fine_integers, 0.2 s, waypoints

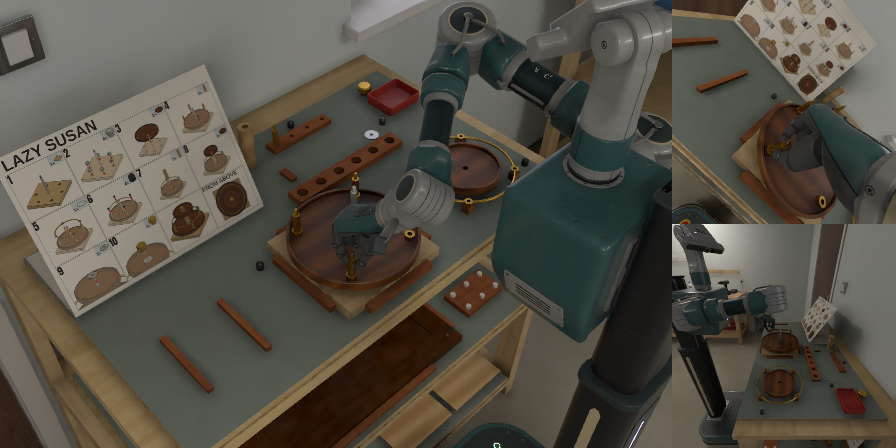R 342 170 106, 4 1 -100, 96 26 4, 3, tips 15 34 125, 16 60 126, 7 45 63, -10 42 56, -22 42 51. Base. Camera -291 785 1066, 53 -48 -70, -68 -74 0
34225,16983,10616,18939,24714,532,322,1489,3437,12482,1583,6013,12570,688,4504,6279,-996,4214,5609,-2171,4159,5064,0,0,0

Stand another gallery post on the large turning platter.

34213,16985,10626,18936,24716,527,446,1491,3349,12481,1585,6207,12565,686,4504,6267,-1044,4162,5672,-2135,4161,5058,1,0,0
